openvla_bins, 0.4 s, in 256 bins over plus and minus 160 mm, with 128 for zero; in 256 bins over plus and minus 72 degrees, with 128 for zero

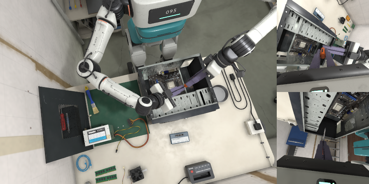R 214 -17 804, 74 -29 61, -49 -85 20, 4. L 246 -46 764, -46 45 77, -53 56 -64, 20. Base. Camera 1802, -1 -22 -97

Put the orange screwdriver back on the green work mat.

128 128 128 128 128 128 0 128 128 128 128 128 128 90 128 128 128
